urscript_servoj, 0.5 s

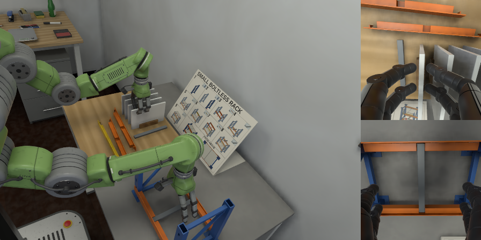R joints 17 -13 67 51 134 129 26, 493 -320 121, 2 -1 -100, -1 100 -1, 126, tips 19 -74 147, 18 74 147, -18 74 147, -18 -74 147. L joints -5 26 6 81 119 149 35, 570 151 128, 0 0 -100, 0 100 0, 14, tips 18 15 147, 18 -15 147, -18 -14 147, -18 15 146. Torso joints 781. Base. Camera 176 -666 872, 46 60 -65, 85 -51 13
servoj([0.2899, -0.2339, 1.1633, 0.8938, 2.3324, 2.2536, 0.4563]) # right
rq_move(0) # right
set_thumb([0.019, -0.074, 0.147]) # right
set_index([0.018, 0.074, 0.147]) # right
set_middle([-0.018, 0.074, 0.147]) # right
set_ring([-0.018, -0.074, 0.147]) # right
servoj([-0.0947, 0.4595, 0.1025, 1.4157, 2.0795, 2.5982, 0.6062]) # left
rq_move(226) # left
set_thumb([0.018, 0.015, 0.147]) # left
set_index([0.018, -0.015, 0.147]) # left
set_middle([-0.018, -0.014, 0.147]) # left
set_ring([-0.018, 0.015, 0.146]) # left
set_torso([0.781])
set_base([0.000, 0.000, 0.0000])

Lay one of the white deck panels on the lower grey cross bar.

set_middle([-0.018, 0.073, 0.147]) # right
rq_move(255) # left
set_thumb([0.018, 0.000, 0.142]) # left
set_index([0.018, 0.004, 0.140]) # left
set_middle([-0.018, 0.003, 0.141]) # left
set_ring([-0.018, -0.002, 0.140]) # left
set_base([0.000, 0.000, 0.0001])
